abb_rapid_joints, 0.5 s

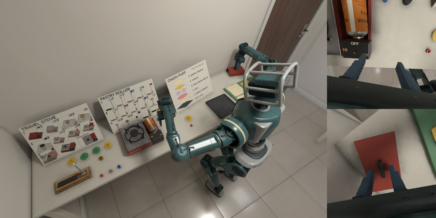R joints 101 62 -103 49 -84 91 -72, 496 -583 79, 0 1 -100, -85 53 0, 35. L joints 103 76 -84 105 98 -107 7, 402 397 162, 1 0 -100, -40 -92 -1, 69. Torso joints 359. Base. Camera -129 813 1101, 52 -39 -76, -64 -76 -5
T_ROB_R: MoveAbsJ [101.0,62.3,-103.0,49.2,-83.6,91.0,-71.7], vmax, fine, tool0;
T_ROB_R: g_MoveTo 34.9;
T_ROB_L: MoveAbsJ [103.1,75.6,-84.0,104.7,97.8,-106.8,6.6], vmax, fine, tool0;
T_ROB_L: g_MoveTo 69.1;
Set_torso [359.1];
Set_base [0.0,0.0,0.0];

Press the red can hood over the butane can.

T_ROB_R: MoveAbsJ [99.5,62.5,-103.0,49.5,-83.3,89.4,-71.7], vmax, fine, tool0;
Set_base [-0.1,-0.1,0.0];
